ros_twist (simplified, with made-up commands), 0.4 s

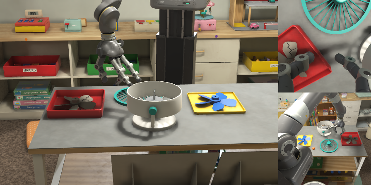R 692 -139 129, 1 4 -100, 34 94 4, 47, tips 0 -36 176, 30 125 157, 0 34 179, -30 122 159. Base. Camera 2265 425 747, -89 -25 -38, -27 96 -1

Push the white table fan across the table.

twist: {linear: {x: -0.068, y: 0.221, z: -0.003}, angular: {x: -0.02, y: 0.00, z: 0.21}}
gripper: {position: 0.047}
thumb: {thumb_x: 0.000, thumb_y: 0.000, thumb_z: 0.000}
index: {index_x: 0.000, index_y: 0.000, index_z: 0.000}
middle: {middle_x: 0.000, middle_y: 0.000, middle_z: 0.000}
ring: {ring_x: 0.000, ring_y: -0.006, ring_z: 0.005}
cmd_vel: {linear: {x: -0.001, y: 0.000}, angular: {z: -0.011}}
